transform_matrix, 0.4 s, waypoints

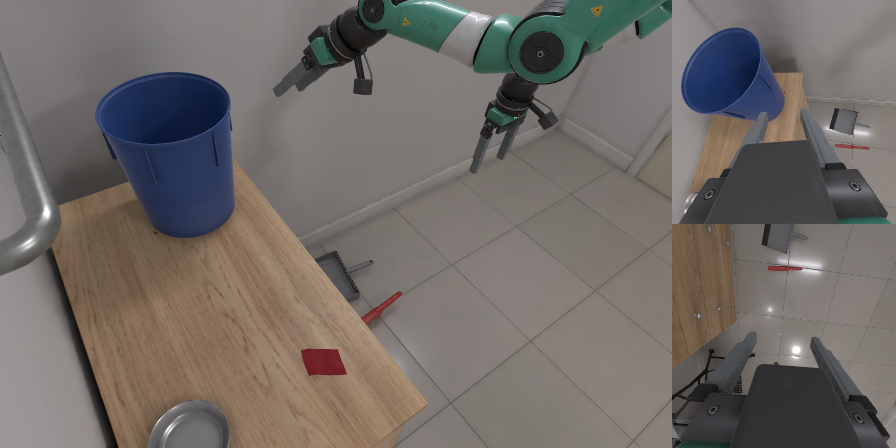R 272 35 132, 0 0 -100, 0 -100 0, 80. L 503 406 307, 58 31 -75, 22 -95 -22, 48. Base. Camera -133 786 747, 52 -42 -74, -58 -81 6
right matrix: 1.000 0.000 0.001 0.272 0.000 -1.000 0.000 0.035 0.001 0.000 -1.000 0.132; gripper: 0.080
left matrix: 0.781 0.224 0.583 0.503 0.039 -0.949 0.313 0.406 0.623 -0.222 -0.750 0.307; gripper: 0.048
base: 0.000 0.000 0.000

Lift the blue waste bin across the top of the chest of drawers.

right matrix: 1.000 0.000 0.000 0.273 0.000 -1.000 0.000 0.036 0.000 0.000 -1.000 0.132
left matrix: 0.781 0.224 0.583 0.503 0.039 -0.949 0.312 0.406 0.623 -0.221 -0.750 0.307
base: 0.087 0.060 0.000
